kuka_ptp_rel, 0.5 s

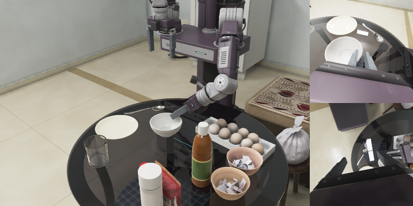R joints -36 29 77 0 74 36, 403 58 787, 0 0 -100, 0 100 0, 110. L joints 29 67 76 54 64 29, 512 223 580, 22 -72 -66, -98 -17 -14, 24. Torso joints 389. Camera 1323 901 1239, -62 -61 -49, -68 73 -5

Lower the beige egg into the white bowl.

R: PTP_REL {A1 0.04, A2 0.04, A3 -0.06, A4 0.02, A5 0.03, A6 -0.05}
L: PTP_REL {A1 5.60, A2 -4.99, A3 -5.99, A4 -12.82, A5 5.05, A6 -14.87}
